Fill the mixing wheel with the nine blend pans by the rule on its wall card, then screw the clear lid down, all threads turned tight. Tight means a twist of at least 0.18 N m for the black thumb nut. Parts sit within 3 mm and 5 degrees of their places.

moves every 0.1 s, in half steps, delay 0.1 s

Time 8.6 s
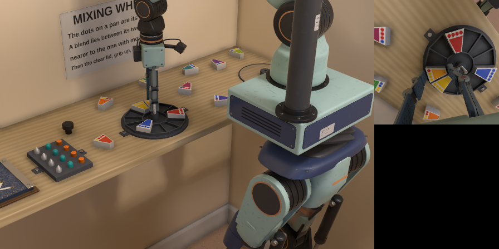C531 R476703633500600500518500402056e511556608

R502454504
R505446508500502500500
R519458524500510500500
R538480550500520500500
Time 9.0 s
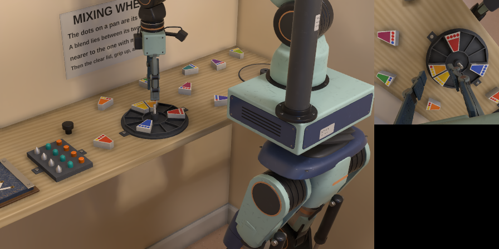C531 R477693635500600501516501401056e516551605

R554496577498530500500
R571500597500538500500e533506549
R575508601500540500500
R573520595500538500500
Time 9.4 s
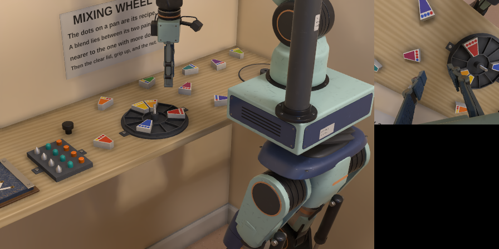C531 R490692652500600500492500400056e522550612

R554528575500528500500
R535530549502518500500
R517522524502510500500
R505510508
